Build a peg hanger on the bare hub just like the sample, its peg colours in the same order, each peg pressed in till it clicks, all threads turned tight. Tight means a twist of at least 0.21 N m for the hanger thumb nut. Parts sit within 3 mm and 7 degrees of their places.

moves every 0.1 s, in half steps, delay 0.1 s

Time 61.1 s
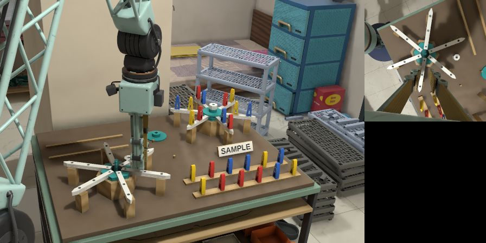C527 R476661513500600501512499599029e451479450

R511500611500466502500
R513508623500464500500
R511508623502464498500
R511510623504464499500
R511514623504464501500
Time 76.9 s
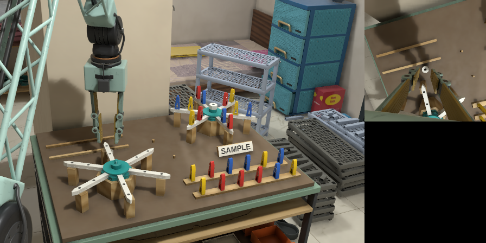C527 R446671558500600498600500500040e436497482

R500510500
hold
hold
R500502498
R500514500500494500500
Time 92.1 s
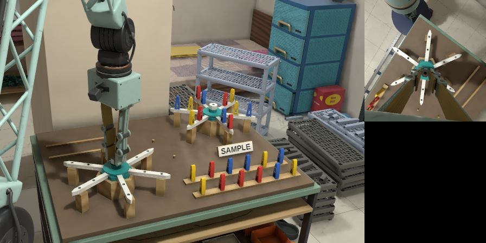C527 R459659511500600500431500572027e442477448

R500500500500576500500
R500500500500580500500
R500500500500580500500
R500500500500580500500
R500500500500580500500
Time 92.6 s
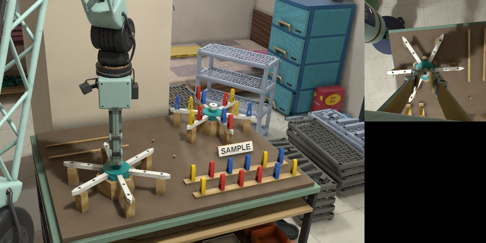C527 R459659511500600500498500600027e442477448

R500500500500580500500
R500500500500580500500
R500500500500580500500
R500500500500582500500
R500500500500582500500
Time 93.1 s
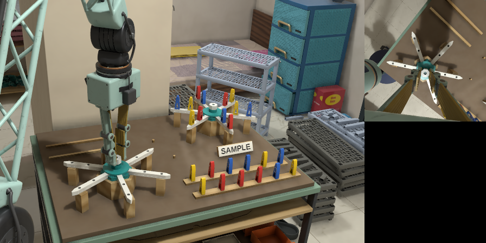C527 R459659512500600500569500573027e442477448

R500500500500580500500
R500500500500580500500
R500500500500580500500
R500500500500580500500
R500500500500580500500
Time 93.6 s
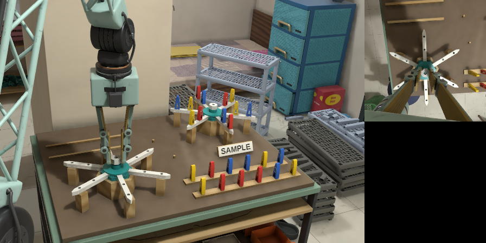C527 R459659512500600500600500505027e442477448

R500500500500582500500
R500500500500580500500
R498500500500580500500
R498500500500580500500
R500500500500580500500
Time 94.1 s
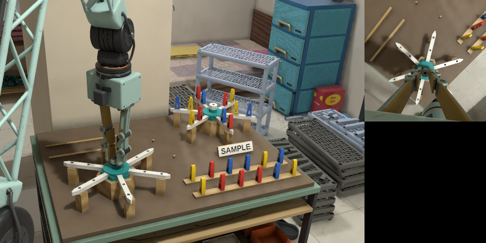C527 R459659512501600500575500434027e441477448

R500500500500582502500
R500500500500582502500
R498500500500580500500
R498500500500580500500
R498500500500580500500
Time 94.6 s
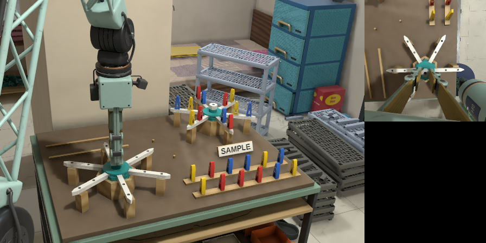C527 R459660512501600500515500401027e442477449

R500500500502580502500
R500500500502580502500
R500500500500580500500
R498500500500582500500
R498500500500582500500
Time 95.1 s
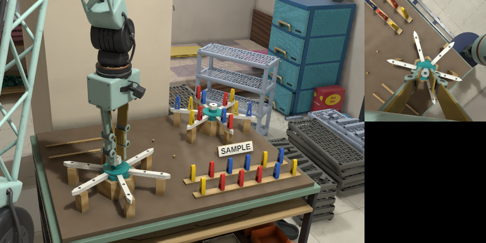C527 R459660511500600500441500419027e442477449

R500500500500580500500
R500500500500578502500
R500500500500568500500
R498500500500554500510
R498500500500530500509
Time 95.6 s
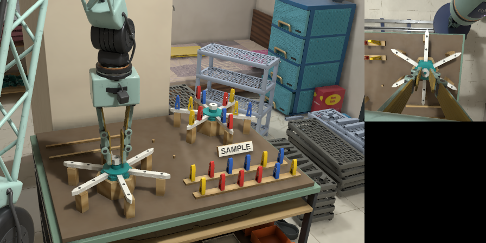C527 R459660511500600500402500481027e442477449

hold
hold
R500500500500496500500
R500500500500478500500
R500500500500456500500
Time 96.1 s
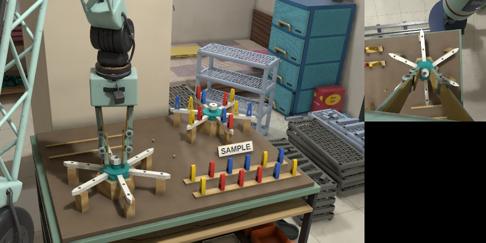C527 R459660511500600500402500482036e442477448

R500500500500436500500
R500500500500424500500
R500500500500420500500
R500500500500420500500
R500500500500420500500
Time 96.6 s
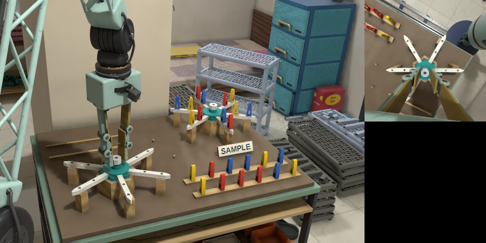C527 R459660511500600500433500426036e442477448

R502500500500420500500
R502500500500420500500
R500500500500418500500
R498500500500418500500
R500500500500420500500
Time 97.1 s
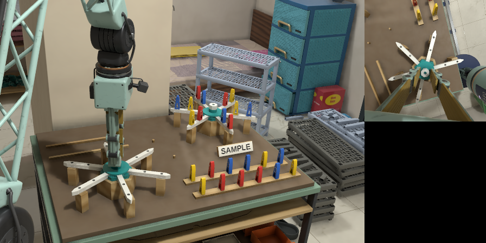C527 R459660511500600500505500400036e442477448

R500500500500420500500
R500500500500420500500
R500500500500420500500
R500500500500420500500
R500500500500420500500
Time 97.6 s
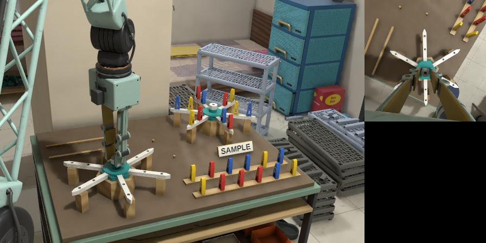C527 R459660511500600500573500431036e442477448

R500500500500420500500
R500500500500420500500
R500500500500420500500
R500500500500420500500
R500500500500420498500
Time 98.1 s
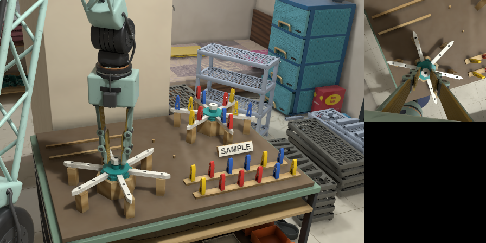C527 R459660511500600500600500501036e442477448

R500500500500420498500
R500500500500418500500
R502500500500418500500
R500500500500420500500
R500500500500420500500
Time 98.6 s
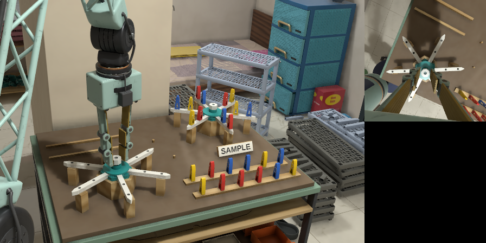C527 R459660511500600500570500571036e442477448

R500500500500420500500
R500500500500420500500
R500500500500420500500
R500500500500420500500
R500500500500420500500
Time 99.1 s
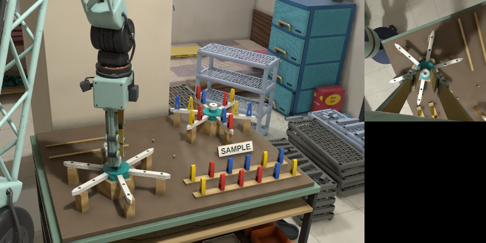C527 R459660511500600500501500600036e442477448

R500500500500420500500
R500500500500420500500
R500500500500422500500
R500500500500432500500
R500500500500446500464
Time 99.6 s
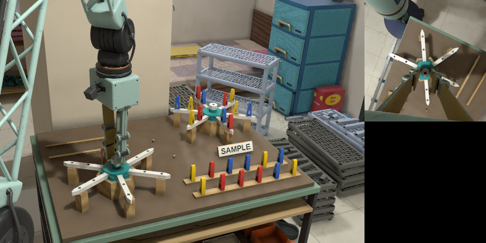C527 R459660511500600500428500569036e442477449

R500500500500470500500
hold
hold
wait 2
R500500500500500500500
hold
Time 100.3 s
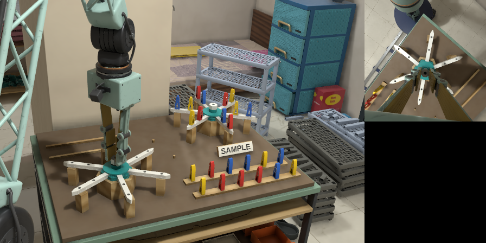C527 R459660511500600500419500559027e442477449

hold
R500500500500522500500
R500500500500546500500
R500500500500564500500
R500500500500574500500
R500500500500580500500
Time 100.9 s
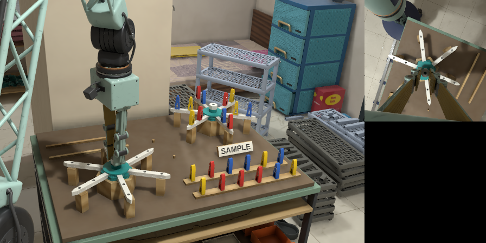C527 R459660511500600500453500589027e442477448

R500500500500580500500
R500500500500580500500
R500500500500580500500
R500500500500580500500
R500500500500582500500
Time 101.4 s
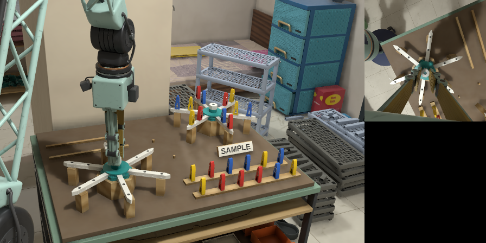C527 R459660511500600500521500598027e442477448

R500500500500582500500
R500500500500580500500
R500500500500580500500
R500500500500580500500
R500500500500580500500
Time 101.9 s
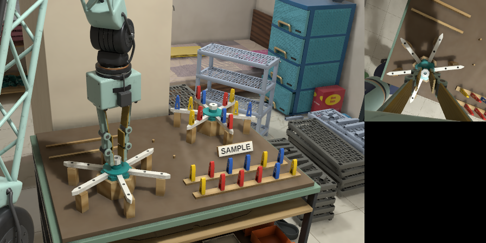C527 R459660512500600500583500555027e442477448

R500500500500580500500
R500500500500582500500
R500500500500580500500
R500500500500580500500
R500500500500580500500
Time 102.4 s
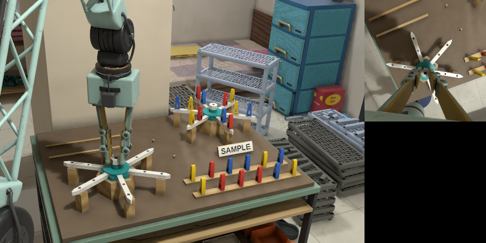C527 R459660512500600500598500481027e442477449

R500500500500580500500
R500500500500580500500
R498500500500582500500
R498500500500582500500
R500500500500580500500
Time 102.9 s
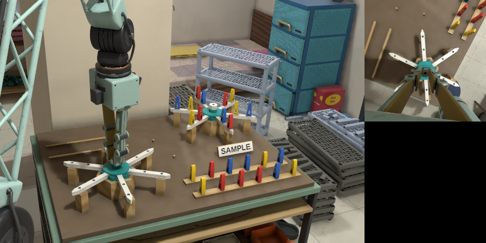C527 R459660512501600500550499414027e442477449

R500502500502580502500
R500502500502580502500
R498500500500580500500
R498500500500580500500
R498500500500580500500
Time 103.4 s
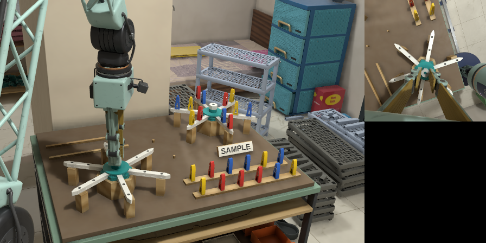C527 R459660511500600500484500401027e442477449

R500502500500582502500
R500502500500582500500
R500500500500580500500
R498500500500580500500
R500502500500578500500
